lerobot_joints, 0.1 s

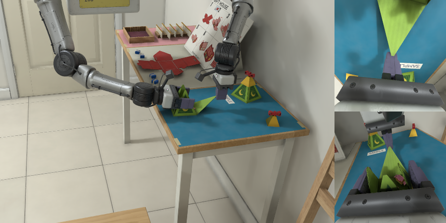R joints 35 -6 -56 60 107 -33 96, 505 242 51, 12 98 -13, 99 -12 -1, 76. L joints 91 53 -123 92 90 -58 -58, 522 368 54, 0 0 -100, -99 12 0, 0. Torso joints 334. Camera 1683 -221 739, -82 26 -51, 28 96 4
{"right_j1.pos": 35.3, "right_j2.pos": -6.0, "right_j3.pos": -56.1, "right_j4.pos": 60.5, "right_j5.pos": 106.5, "right_j6.pos": -32.6, "right_j7.pos": 96.2, "right_grip.pos": 81, "left_j1.pos": 90.8, "left_j2.pos": 52.8, "left_j3.pos": -122.6, "left_j4.pos": 91.6, "left_j5.pos": 89.6, "left_j6.pos": -58.1, "left_j7.pos": -58.0, "left_grip.pos": 0, "t1.pos": 334.4}

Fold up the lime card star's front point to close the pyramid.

{"right_j1.pos": 35.3, "right_j2.pos": -6.0, "right_j3.pos": -56.1, "right_j4.pos": 60.5, "right_j5.pos": 106.5, "right_j6.pos": -32.6, "right_j7.pos": 96.2, "right_grip.pos": 81, "left_j1.pos": 92.8, "left_j2.pos": 52.4, "left_j3.pos": -121.8, "left_j4.pos": 94.6, "left_j5.pos": 89.4, "left_j6.pos": -60.5, "left_j7.pos": -54.9, "left_grip.pos": 0, "t1.pos": 334.4}
